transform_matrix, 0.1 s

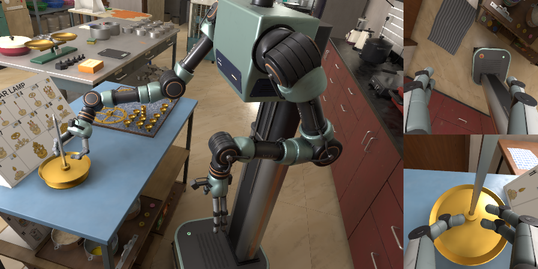R 661 -106 857, 43 62 -66, 87 -48 11, 29, tips 0 -18 129, 12 33 140, -12 23 132. L 204 238 875, 0 0 -100, -1 -100 0, 126, tips 0 75 145, 12 -74 147, -12 -74 147. Base. Camera 456 764 1526, -28 -79 -55, -96 27 10
right matrix: 0.243 0.870 0.429 0.661 0.620 -0.480 0.621 -0.106 0.746 0.115 -0.656 0.857; gripper: 0.029; thumb: 0.000 -0.018 0.129; index: 0.012 0.033 0.140; middle: -0.012 0.023 0.132
left matrix: 1.000 -0.007 0.003 0.204 -0.007 -1.000 0.000 0.238 0.003 0.000 -1.000 0.875; gripper: 0.126; thumb: 0.000 0.075 0.145; index: 0.012 -0.074 0.147; middle: -0.012 -0.074 0.147
base: 0.000 0.000 0.000

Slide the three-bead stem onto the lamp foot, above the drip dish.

right matrix: 0.243 0.871 0.428 0.641 0.618 -0.478 0.624 -0.142 0.748 0.113 -0.654 0.877; gripper: 0.039; thumb: 0.000 -0.027 0.129; index: 0.012 0.031 0.132; middle: -0.012 0.028 0.131
left matrix: 1.000 -0.007 0.004 0.203 -0.007 -1.000 0.002 0.237 0.004 -0.002 -1.000 0.875
